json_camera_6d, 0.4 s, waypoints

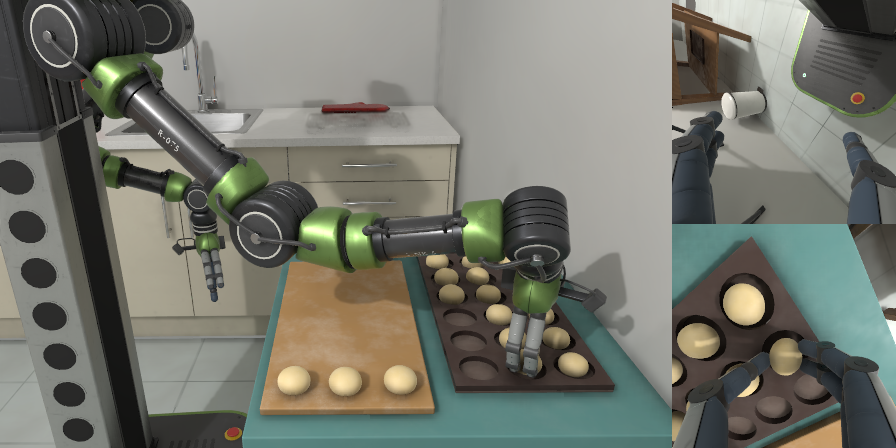R 273 188 772, 2 93 37, -51 33 -80, 29, tips 0 -23 145, 12 23 146, -12 23 146. L -296 160 1319, 21 93 -29, -22 33 92, 126, tips 0 75 145, 12 -74 147, -12 -74 147. Base. Camera 1351, -2 -93 -38
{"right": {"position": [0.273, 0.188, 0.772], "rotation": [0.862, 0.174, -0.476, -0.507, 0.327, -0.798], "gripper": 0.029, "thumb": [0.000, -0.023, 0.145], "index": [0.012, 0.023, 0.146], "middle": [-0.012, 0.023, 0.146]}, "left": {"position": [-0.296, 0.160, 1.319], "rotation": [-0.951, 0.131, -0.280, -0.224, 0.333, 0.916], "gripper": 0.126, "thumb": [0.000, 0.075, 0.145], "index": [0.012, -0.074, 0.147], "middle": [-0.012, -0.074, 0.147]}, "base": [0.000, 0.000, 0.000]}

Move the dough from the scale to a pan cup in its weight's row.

{"right": {"position": [0.271, 0.178, 0.768], "rotation": [0.862, 0.174, -0.477, -0.507, 0.327, -0.798], "gripper": 0.036, "thumb": [0.000, -0.027, 0.145], "index": [0.012, 0.028, 0.146], "middle": [-0.012, 0.028, 0.146]}, "left": {"position": [-0.296, 0.160, 1.319], "rotation": [-0.951, 0.131, -0.280, -0.224, 0.333, 0.916], "gripper": 0.126, "thumb": [0.000, 0.075, 0.145], "index": [0.012, -0.074, 0.147], "middle": [-0.012, -0.074, 0.147]}, "base": [0.000, 0.000, 0.000]}
